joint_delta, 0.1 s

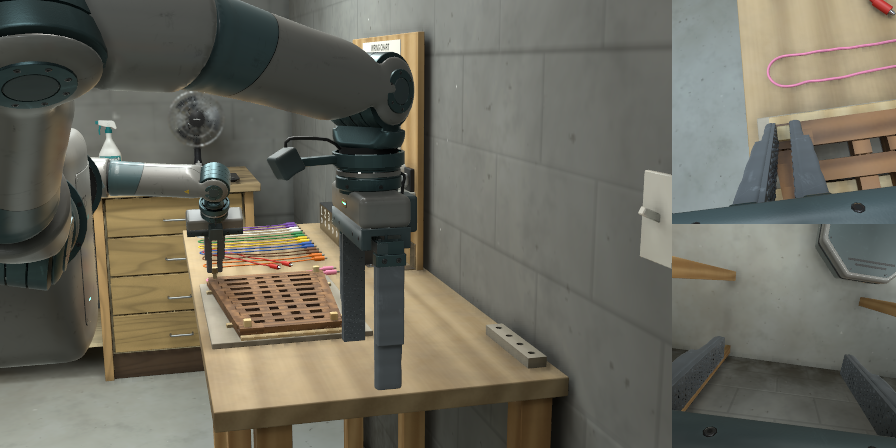R joints -12 121 18 123 -62 78 -142, 429 -422 264, 0 0 -100, 0 100 0, 128. L joints 115 104 -120 107 -127 89 97, 348 795 64, 0 50 -87, 100 0 0, 14. Torso joints 710. Base. Camera 235 -1193 550, 20 96 -19, 98 -21 -1

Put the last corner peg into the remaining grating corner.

L498498492498499490506486 B500500500
